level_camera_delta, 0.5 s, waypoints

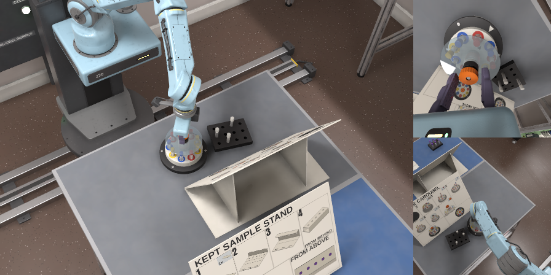R -28 1332 959, 0 100 0, 15 0 99, 44. Camera 1445, 2 82 57, 100 -3 0

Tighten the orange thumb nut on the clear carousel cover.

R485500494500412500500
